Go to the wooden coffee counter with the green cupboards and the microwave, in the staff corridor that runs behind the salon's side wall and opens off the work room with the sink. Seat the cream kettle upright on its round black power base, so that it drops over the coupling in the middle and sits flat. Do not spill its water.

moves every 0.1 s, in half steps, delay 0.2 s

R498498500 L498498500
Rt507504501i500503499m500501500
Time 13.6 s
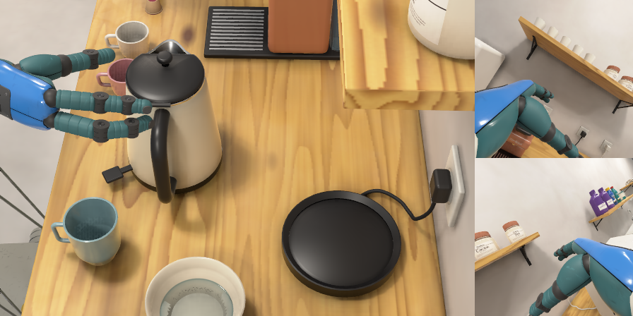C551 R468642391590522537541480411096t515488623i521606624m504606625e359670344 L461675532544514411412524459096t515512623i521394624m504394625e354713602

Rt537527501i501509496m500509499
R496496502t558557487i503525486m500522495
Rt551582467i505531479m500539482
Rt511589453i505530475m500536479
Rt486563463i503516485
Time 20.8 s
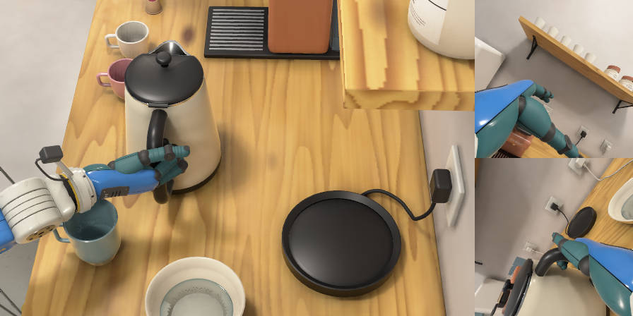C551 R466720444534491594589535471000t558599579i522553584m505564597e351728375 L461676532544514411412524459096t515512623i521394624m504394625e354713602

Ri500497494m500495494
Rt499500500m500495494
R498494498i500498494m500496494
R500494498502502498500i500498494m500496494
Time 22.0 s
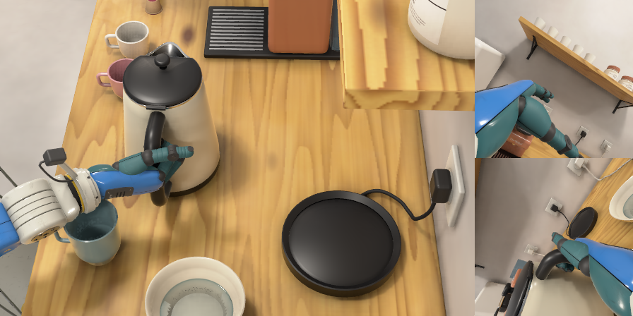C551 R468720444535487593589535471000t562596579i522544577m505553576e353730376 L461676532544514411412524460096t515512623i521394624m504394625e354713602

R502464502510506494500m500499497
R500454500510508492500i500499496m500500497
R498450498512510493500t499501500m500500497
R496444500512510493500t495502499
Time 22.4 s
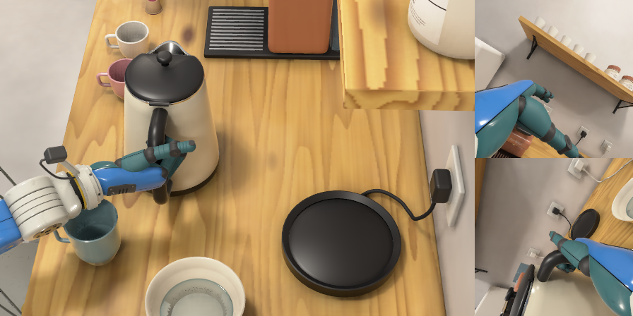C551 R470716444539482590589532468000t565595580i521543578m505553574e352733381 L461676532544514411412524459096t515512623i521394624m504394625e354713602

R498446500512508491500
R500456500512508493500m500500498
R500468500t495502499
R498480500508502498500t495502499
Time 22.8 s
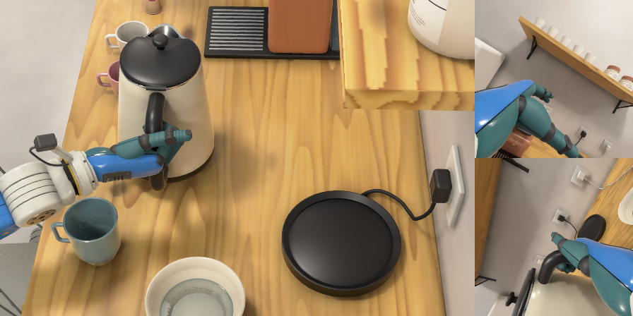C551 R470707443543475587589529465000t560597579i521542577m505552574e351737389 L461676532544514411412524459096t515512623i521394624m504394625e354713602

Rt495502499
R494492500506500500500
R494490502508500500500
Rm500500498
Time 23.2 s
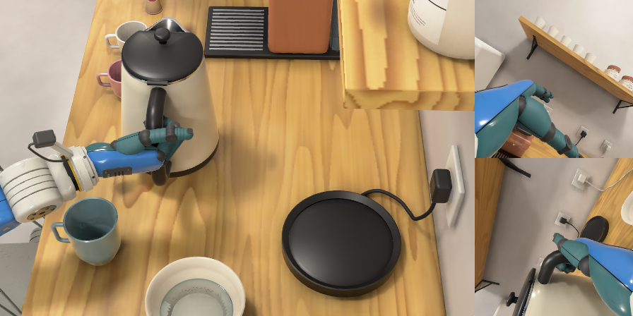C551 R471706443543474586589529464000t555599578i521542577m505552574e351738390 L461676532544514411412524459096t515512623i521394624m504394625e354713602

R496492502
R498492500506502500500
R508490490
R523490481504504500500
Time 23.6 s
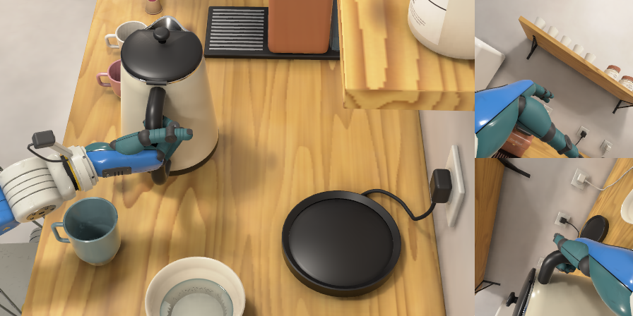C551 R471706443544473586589529464000t555600578i521542577m505552574e351739391 L461676532544514411412524459096t515512623i521394624m504394625e354713602

R544488466504508498500
R558490455502512498500
R570490447502514498500m500500498
R577492441502514498500
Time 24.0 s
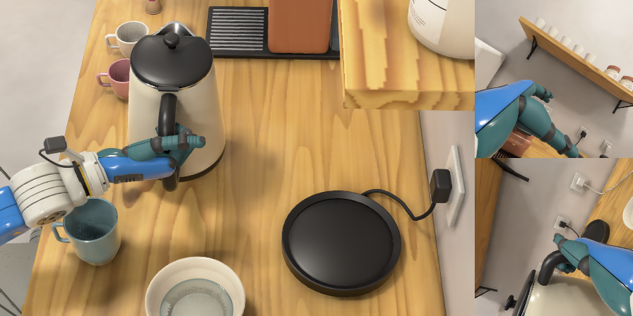C551 R479705437547473584587528460000t555600578i521542577m505551573e358739390 L461676532544514411412524459096t515512623i521394624m504394625e354713602

R579492442504514500500
R579494440504516500500
R579496442504516500500
R579496442504514500500
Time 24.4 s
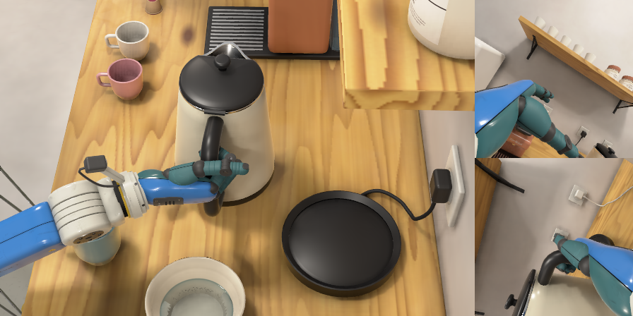C551 R496706426554473579583527452000t555600578i521542577m505551573e370738389 L461676532544514411412524459096t515512623i521394624m504394625e354713602

R579494440504514500500
R579494440504516500500
R579496442504516500500
R577496443504514500500
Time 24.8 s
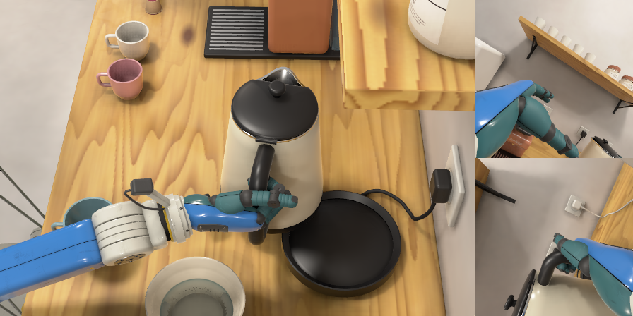C551 R513707413562473574579526444000t555600578i521542577m505551573e384735387 L461676532544514412412524459096t515512623i521394624m504394625e354713602

R568494447504514500500
R558492455504512500500
R544490466506510500500
R529488477
